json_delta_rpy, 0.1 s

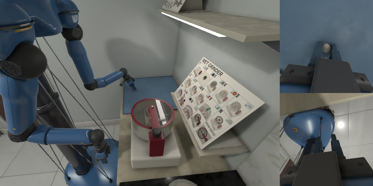R 204 -216 -16, -1 0 -100, 0 -100 0, 26. L 415 463 23, 40 12 -91, 27 -96 0, 23. Base. Camera 409 -620 758, 4 80 -59, 100 -8 -4

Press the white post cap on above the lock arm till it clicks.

{"left": {"grip": 0.00}}
